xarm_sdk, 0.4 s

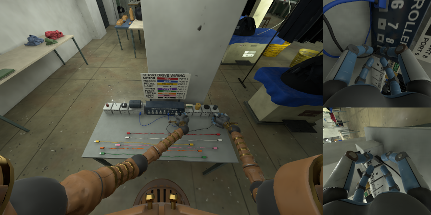R 755 -552 59, 84 2 -54, -36 76 -54, 40, tips 0 -31 180, 29 1 180, 0 29 179, -27 0 179. L 763 -197 59, 83 -8 -55, 42 73 53, 34, tips 0 26 179, 28 -1 179, 0 -27 179, -26 0 179. Base. Head 0 50. Camera 116 -5 973, 64 0 -77, 0 -100 0
right.set_servo_cartesian([755.4, -552.2, 58.9, -135.2, 40.1, -121.8])
right.set_gripper_position(172)
right.move_thumb(0.0, -30.6, 180.1)
right.move_index(29.5, 0.6, 179.6)
right.move_middle(0.2, 28.5, 179.1)
right.move_ring(-27.4, 0.2, 178.7)
left.set_servo_cartesian([762.7, -197.4, 58.9, 135.6, 40.1, 117.7])
left.set_gripper_position(146)
left.move_thumb(0.0, 25.9, 179.1)
left.move_index(28.4, -1.1, 178.9)
left.move_middle(0.4, -27.3, 179.2)
left.move_ring(-25.6, 0.0, 179.1)
base.move(0.0, 0.0, 0.0)
head.move(0.0, 50.0)

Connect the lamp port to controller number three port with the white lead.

right.set_servo_cartesian([714.3, -548.5, 82.3, -138.1, 40.1, -133.1])
right.set_gripper_position(171)
right.move_thumb(0.0, -29.6, 179.1)
right.move_index(29.5, -0.4, 178.6)
right.move_middle(0.2, 29.2, 179.1)
right.move_ring(-29.2, 0.2, 179.5)
left.set_servo_cartesian([711.0, -150.1, 87.3, 138.1, 39.9, 129.2])
left.set_gripper_position(169)
left.move_thumb(0.0, 29.3, 179.5)
left.move_index(29.4, -0.1, 178.9)
left.move_middle(0.0, -29.6, 179.3)
left.move_ring(-29.7, 0.0, 178.7)
base.move(-0.2, 0.0, 0.0)
